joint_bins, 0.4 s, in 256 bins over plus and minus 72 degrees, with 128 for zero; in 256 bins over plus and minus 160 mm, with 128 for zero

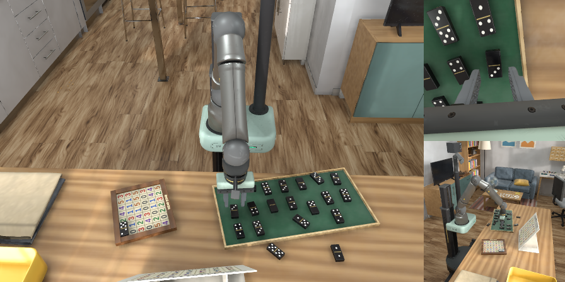R joints -5 23 1 113 0 44 1, 499 48 61, 0 0 -100, 10 -100 0, 41. Torso joints 410. Base. Camera 1161 41 912, -75 -7 -66, -7 100 -3

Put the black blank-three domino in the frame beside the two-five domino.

128 132 128 129 128 123 127 95 128 128 128 128
